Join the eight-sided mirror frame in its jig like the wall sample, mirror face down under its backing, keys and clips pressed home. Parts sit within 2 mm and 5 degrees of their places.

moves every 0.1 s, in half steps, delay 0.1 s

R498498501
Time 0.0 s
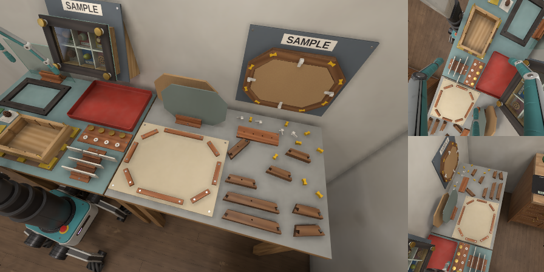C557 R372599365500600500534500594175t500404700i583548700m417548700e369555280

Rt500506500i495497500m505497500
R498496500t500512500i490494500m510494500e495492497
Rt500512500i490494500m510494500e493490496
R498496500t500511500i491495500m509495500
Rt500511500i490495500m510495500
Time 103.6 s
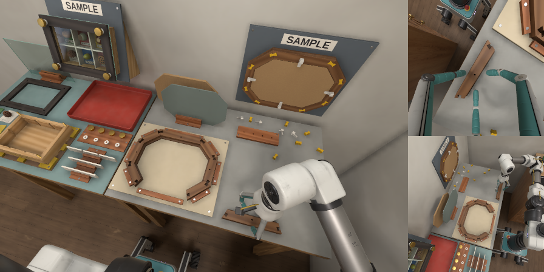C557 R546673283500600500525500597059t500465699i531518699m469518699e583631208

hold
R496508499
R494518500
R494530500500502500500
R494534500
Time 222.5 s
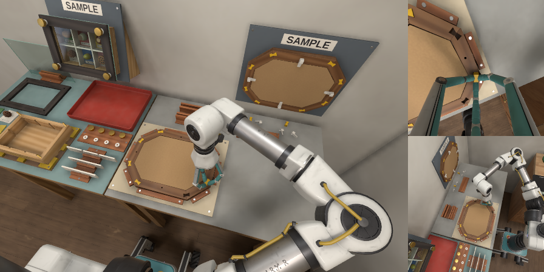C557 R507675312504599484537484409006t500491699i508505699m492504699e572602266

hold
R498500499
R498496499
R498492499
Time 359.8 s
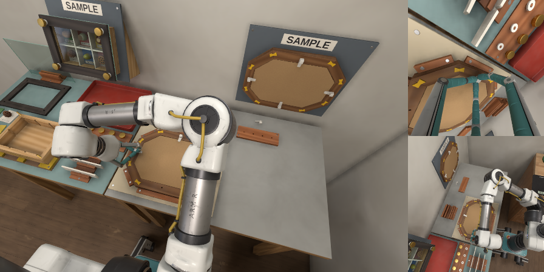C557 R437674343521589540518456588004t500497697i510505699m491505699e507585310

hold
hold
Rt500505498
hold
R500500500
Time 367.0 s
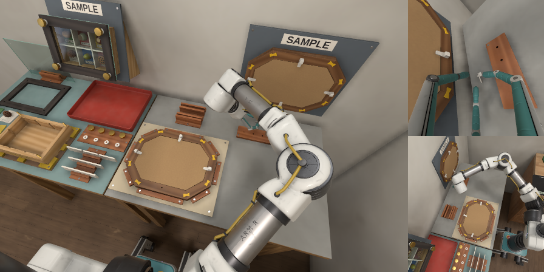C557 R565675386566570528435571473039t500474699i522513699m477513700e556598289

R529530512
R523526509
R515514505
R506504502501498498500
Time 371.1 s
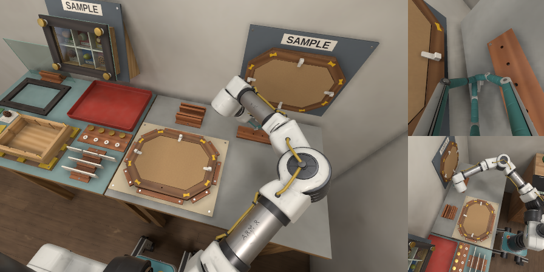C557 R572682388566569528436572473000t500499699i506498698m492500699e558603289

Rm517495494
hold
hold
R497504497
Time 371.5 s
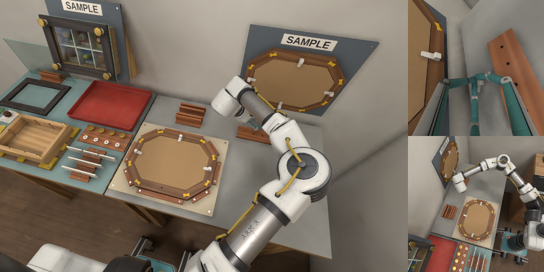C557 R571682388566569528436572473000t500499699i508498699m492500699e558603289

R496508499
R493508499
R486508501
R476506503e487502515
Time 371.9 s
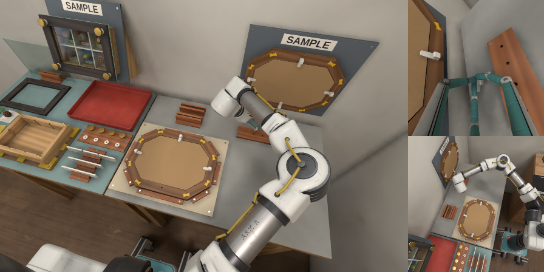C557 R571682388566569528436572473000t500499699i508498699m492499699e557603290

R464506506e480500520
R455502509
R453496509t500508496m515496494
R451496511t500508497
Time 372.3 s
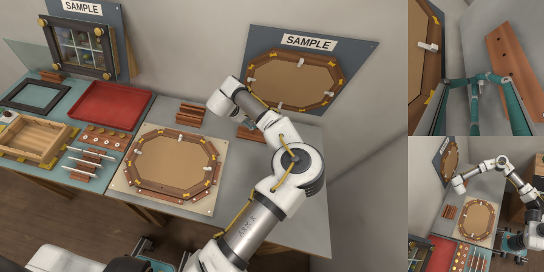C557 R566683389566570528436572473000t500501698i508499699m494499699e555603292

R451498511
R450496512
R450496510
R451498511
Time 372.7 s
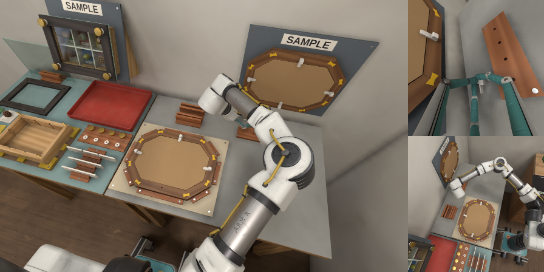C557 R559683391566570528436572473000t500502698i508499699m493499699e551602296

R451498511
R453498509
R455496509
R462496507
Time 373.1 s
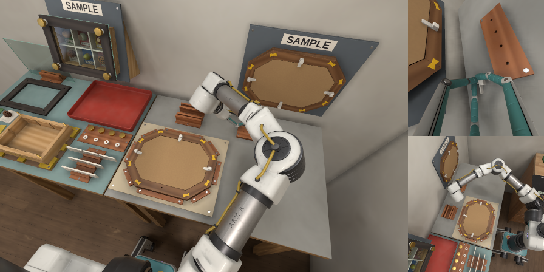C557 R551683393566570528436572473000t500502698i508499699m493499699e547603300

R472498505
R483498501
R490498499
hold
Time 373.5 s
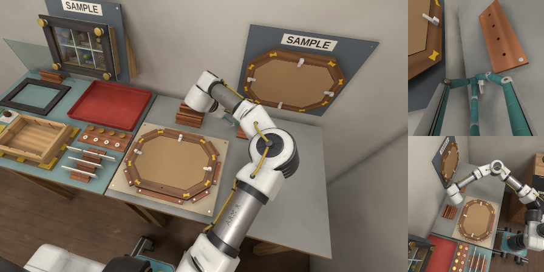C557 R547683394566570528436572473000t500502698i508499699m493499699e544603302

hold
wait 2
R498496499t500505497i486497495m514497494
R498494499t500495499i495502498m506502497
R498492499t500485501i504507500m496507499
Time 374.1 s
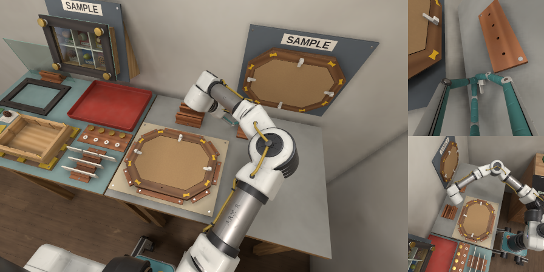C557 R547683394566570528436572473000t500502698i508499699m493499699e544603302

R498488499t500482502i507509501m493509501
R497482497t500484503m494509501
R493474499i505505501
R473454501m497503500
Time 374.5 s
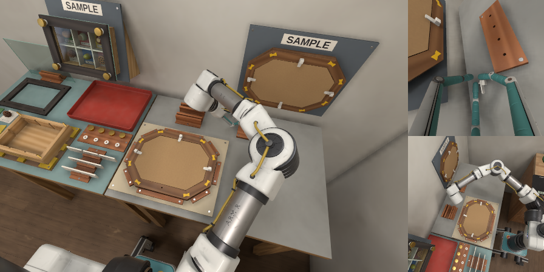C557 R547682394566570528436572473017t500484699i513507699m487507699e544602302

R451436503m499501500e468470510
R431430504
R427438506
R444458504
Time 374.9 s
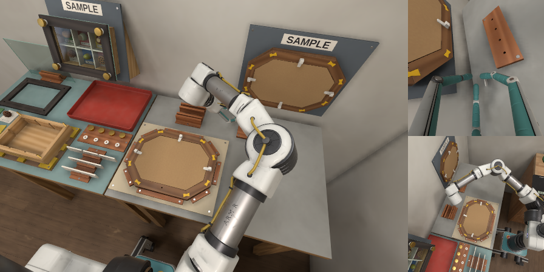C557 R541674395566570528436572473023t500483699i515509700m485509699e540598302

R467476501m500499500
hold
hold
hold
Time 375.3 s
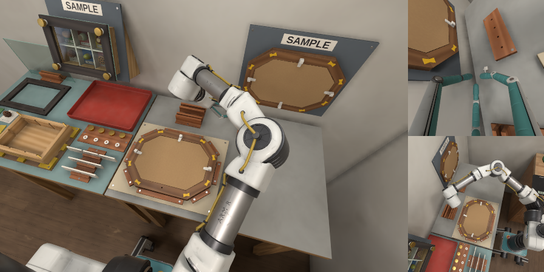C557 R535669396566570528436572473022t500483699i515509700m484509699e536596304

R496494483502504507500t500497500i502501500m499501500
R499492465506508518500
R500490435510518538500
R506488413513528556500m499501500
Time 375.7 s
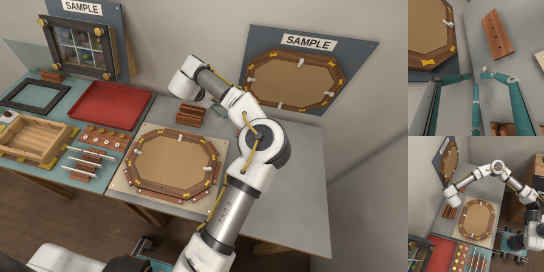C557 R534669394564571528433570475026t500481700i517510700m484509699e538595302

R518490423515540575500
R532490453513550587500
R547490506508552589500
R555492550505550580500
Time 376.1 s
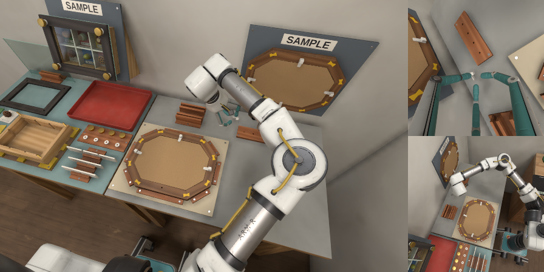C557 R535669382540588524410543494027t500480700i517510700m483510699e555598290

R549492566502538562500
R536496560501528543500
R520496538500516524500
hold
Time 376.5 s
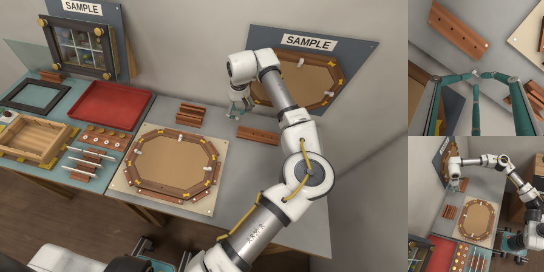C557 R541669390509598519402506517027t500480700i517510700m483510699e559607290

hold
hold
hold
hold
R504502493
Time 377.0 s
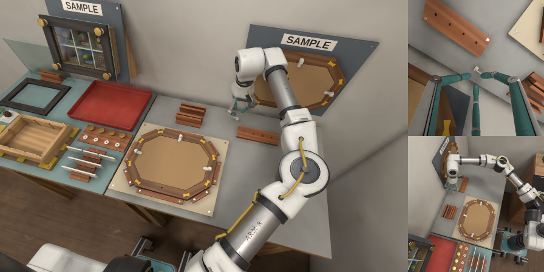C557 R542669392505598519402501521027t500480700i517510700m483510699e558608291

R510508488
R512520489e509508492
R508530491
R501546496498498499500
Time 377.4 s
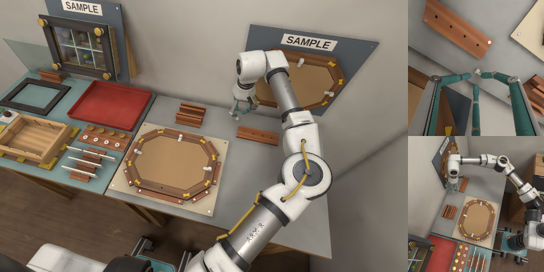C557 R544671391505598520402501521027t500480700i517510700m483510699e559609290

R497556497
R498556499
R498544499500500500500
R498526496
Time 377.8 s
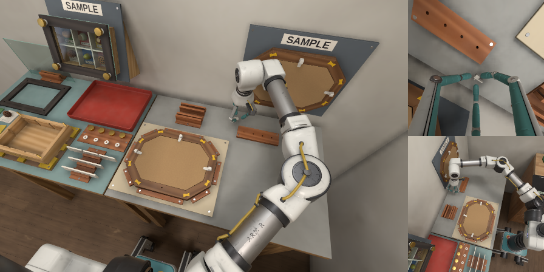C557 R544680391505598519402502520027t500480700i517510700m483510699e560612290

hold
hold
R498500499
hold
hold
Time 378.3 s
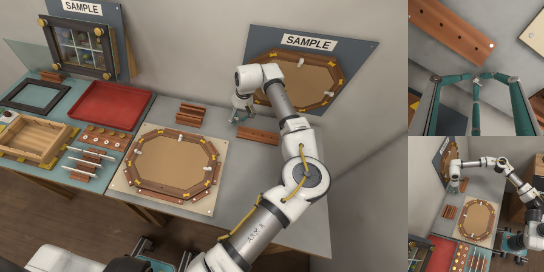C557 R544682391505598519402501520027t500480700i517510699m483510699e561613290

Rt500505500i497498501m504498500
hold
Rt500505500i497498500m504498500
Rt500505500i496497500m504498500
Rt500505500i496497500m504498500
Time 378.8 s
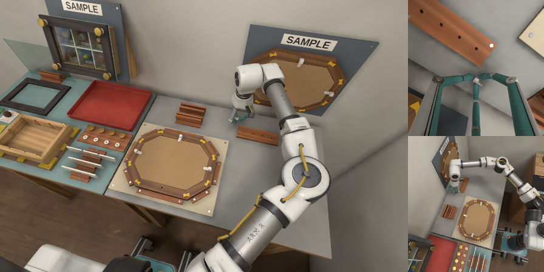C557 R544682391505598519402501520018t500485699i514508699m486508699e561613290

Rt500505500m504497500
Rt500501500i500500501m501499500
Rt500504498i495497498m506496497
Rt500508497i489494496m511493495
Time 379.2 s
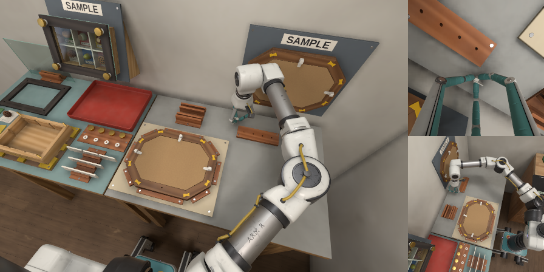C557 R544682391505598519402501520013t500489700i511507700m488507700e561613290

Rt500508497
Ri490495496m510494496
Rt500504499i494498498m507496498
hold
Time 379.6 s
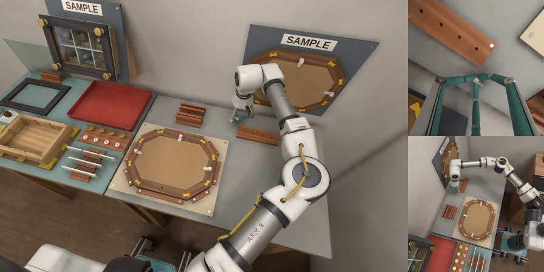C557 R544682391505598519402501520010t500490699i510505699m489506699e561613290

Rm508496497
hold
hold
R495486490
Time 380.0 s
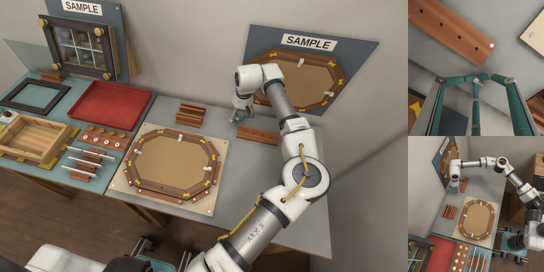C557 R544682391505598519402501520010t500490699i510506699m489506699e561613290

R493472478
R489452457500502500500
R489440436500506500500
R499446418499518502500
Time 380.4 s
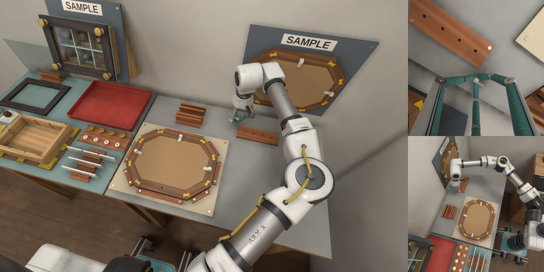C557 R544679388505598519402501520010t500490699i510506699m489506699e562612287

R514462410499530502500
R535478404496548502500
R553490404496562502500
R566494401496574502500t500505498i492497497m509496497e540498426
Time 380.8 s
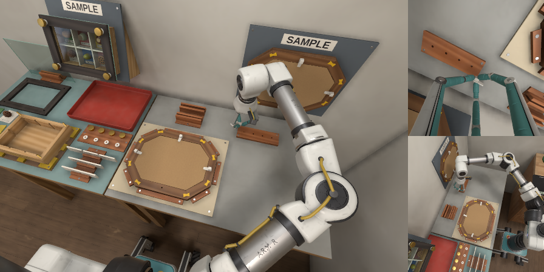C557 R546673375507598518406501534010t500490699i510506699m489506699e569609277

R574498400497580500500t500506498i491497497m510495496e537498426
R576504402498580499500i490496497m511495496
R572514406500578497500t500506498i490496496m511494496
R562532419500566497500t500505498i491497497m509495496
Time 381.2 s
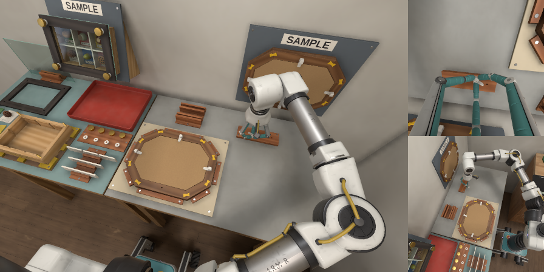C557 R557672359513598513427501569010t500490699i510506699m489507699e575608265

R550548435501554496500t500503499i493498498m508496497
R532548456501536498500
R516540475501522498500
R506524487
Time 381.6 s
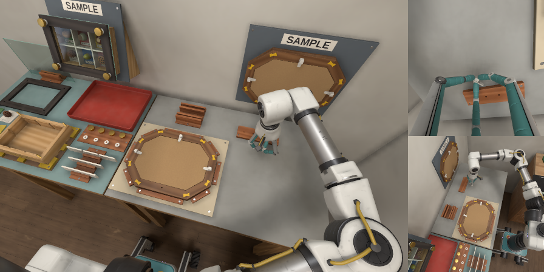C557 R567679348518598508453501588010t500490699i510506699m489507699e579611256

hold
hold
hold
hold
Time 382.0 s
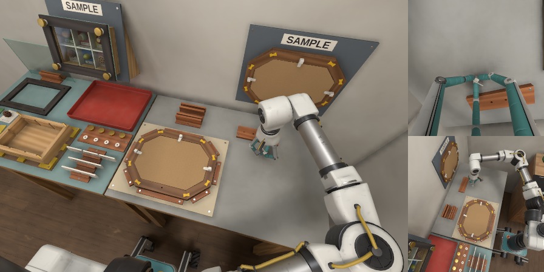C557 R568682346519598508457501590010t500490699i510506699m489507699e580613255

Rt500502499i494499498m506497498
Rt500501500i498500500m502499500
Rt500499500i501500500m499500500
Rt500499500i501501500m499501500
Rt500498500i502501500m499501500
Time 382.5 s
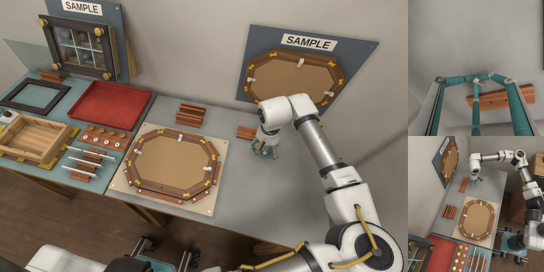C557 R568682346519598508457501590012t500489699i511506699m488507700e580613255

Rt500497500i502502500m498501500
Rt500493500i506503500m495503500
Rt500493500i507504500
Ri507504500
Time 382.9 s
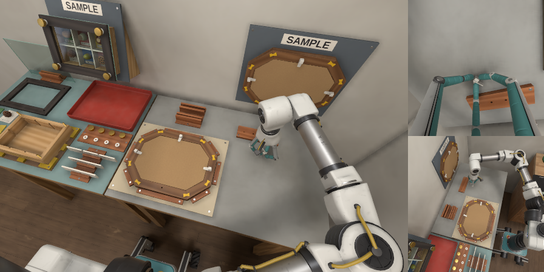C557 R568682346518598508457501590018t500485699i513508699m485509700e580613255

Ri506503501
R498496499i505503501
R498490499m501499500
R497482497i504502502
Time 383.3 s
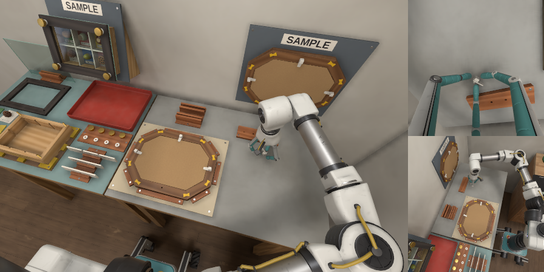C557 R568682346518598508457501590028t500481699i517510699m482510700e580613255

R496472499
R496464499i498498500
R494462498500494494500i496498499
R491462498499484489500i496498499
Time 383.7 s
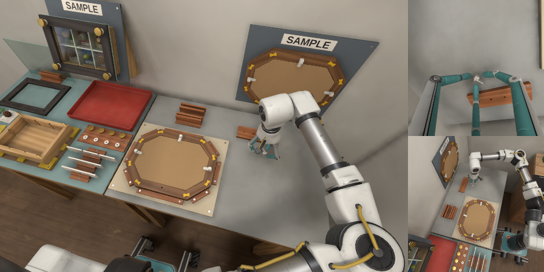C557 R568679346518598508457501590030t500481699i521512700m483510700e579612255

R484472494498468477500
R478480492496452465500e493478502
R472490489492436451500
R466496487488426440500
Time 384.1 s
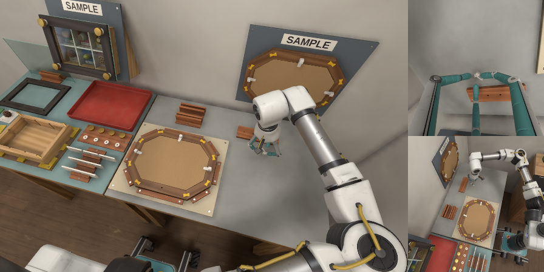C557 R567674346527596510445507583027t500481699i517510699m483510700e579609255

R464502487481422433500
R461504488474422428500e476466537
R464504487469424426500
R464504487463428424500
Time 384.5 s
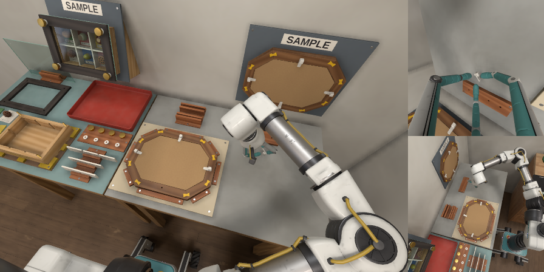C557 R564674344552583518424536553027t500481699i517510699m483510700e576605258

R465504486456436423500
R466506487453442423500e440460586
R469508490455452430500e437466586
R474510491461462441500e438474579
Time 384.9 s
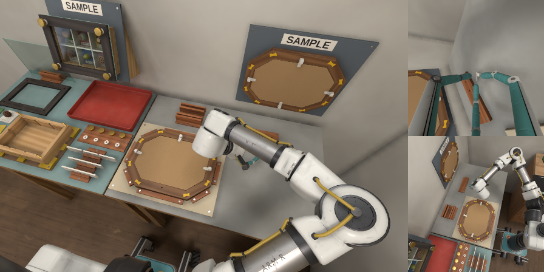C557 R560674343575561526435575513027t500481699i517510699m483510700e569598270

R481516492472476455500e453490565
R487520494482486472500
R493516496490492484500
hold
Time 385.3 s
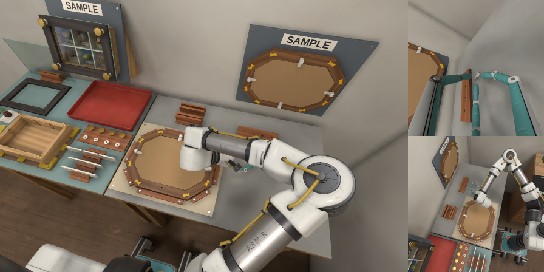C557 R557675342585544531458590488027t500481699i517510699m483510700e560595281

hold
R498500499500500500500
hold
hold
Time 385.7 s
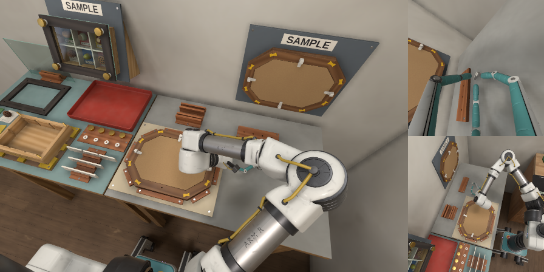C557 R557676342585542531461591485027t500481699i517510699m483510700e559595283

R505500497500490500500
R514502493502482501500
R520506496
R526510501502490501500
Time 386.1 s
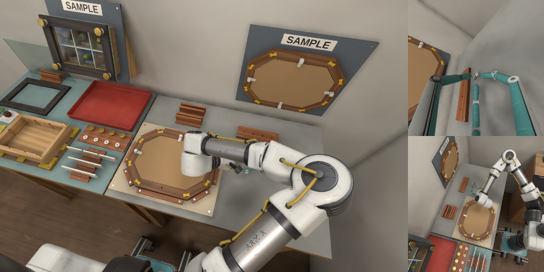C557 R558677342583542536461591484027t500481699i517510699m483510700e561595281

R532514512500496500500
R537518518
R537516518
R531514513
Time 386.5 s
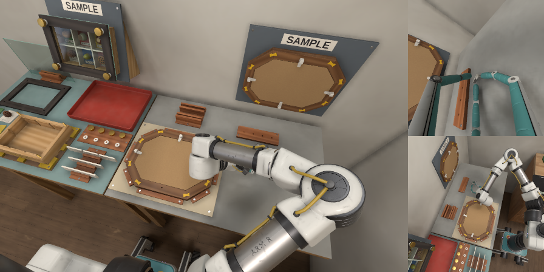C557 R564680344582542538461591483027t500481699i517510699m483510700e564597276

R519508508
hold
hold
hold
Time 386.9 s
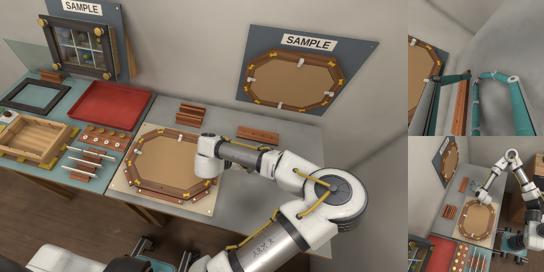C557 R567681346582542538462591483026t500481699i517509699m483509700e566598275

R498502499t500502501i498500501m503499500
R498504499t500504500i496499500m505498500
R498504499t500505500i496499500m505498500
Rt500506500i495499500m505498500
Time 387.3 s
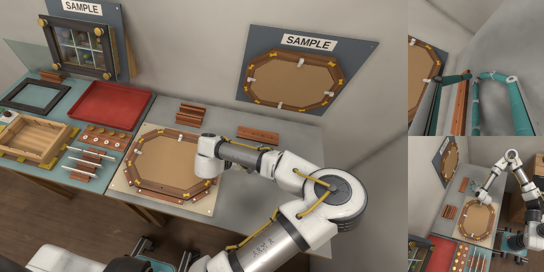C557 R567682346582542538461591483020t500483700i515507699m486507700e566599275

Rt500505500i496499500m505498500
R496498499t500505500i496500500
R485484495500500506500t500501499i498501499m502500499
R471466488502500513500t500504498i493498498m507497497e505480475
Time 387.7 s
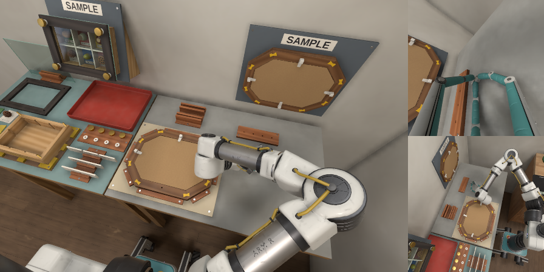C557 R567682346582542538461591482010t500490699i512505699m490505700e566599275

R443432475505502528500t500508496i487494495m513494494
R415406464506504542500t500512496i482491493m518491493
R386402452506506558500t500509497
R366416444505508568500m517493493e524480429
